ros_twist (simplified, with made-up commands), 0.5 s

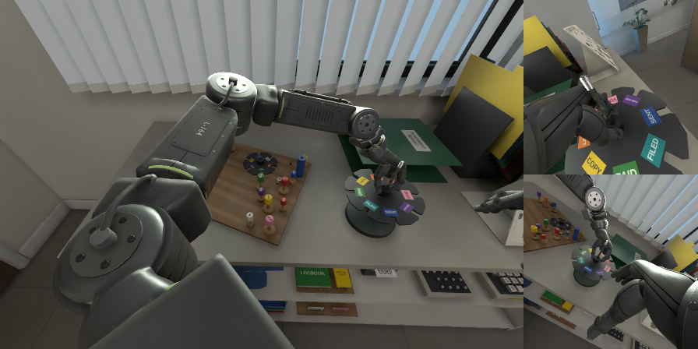R 508 -53 247, -13 12 -98, 71 70 0, 81, tips 13 -10 103, 18 89 104, 3 90 105, -11 90 102, -24 88 86. L 595 132 126, -20 -28 -94, -81 58 0, 18, tips 12 -21 104, 20 -51 105, 5 -53 105, -9 -36 47, -18 -35 42. Base. Head 49 45. Camera 108 62 552, 46 54 -71, 76 -65 0

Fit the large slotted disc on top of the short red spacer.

right_twist: {linear: {x: 0.000, y: 0.000, z: 0.000}, angular: {x: 0.00, y: 0.00, z: 0.00}}
right_gripper: {position: 0.081}
right_thumb: {thumb_x: 0.000, thumb_y: 0.000, thumb_z: 0.000}
right_index: {index_x: 0.000, index_y: 0.000, index_z: 0.000}
right_middle: {middle_x: 0.000, middle_y: 0.000, middle_z: 0.000}
right_ring: {ring_x: 0.000, ring_y: 0.000, ring_z: 0.000}
right_little: {little_x: 0.000, little_y: 0.000, little_z: 0.000}
left_twist: {linear: {x: 0.000, y: 0.000, z: -0.024}, angular: {x: -0.01, y: 0.00, z: 0.01}}
left_gripper: {position: 0.004}
left_thumb: {thumb_x: 0.000, thumb_y: 0.000, thumb_z: 0.000}
left_index: {index_x: 0.000, index_y: 0.000, index_z: 0.000}
left_middle: {middle_x: 0.000, middle_y: 0.000, middle_z: 0.000}
left_ring: {ring_x: 0.000, ring_y: 0.000, ring_z: 0.000}
left_little: {little_x: 0.000, little_y: 0.000, little_z: 0.000}
cmd_vel: {linear: {x: 0.000, y: 0.000}, angular: {z: 0.000}}
head: {pan: 0.00, tilt: 0.00}
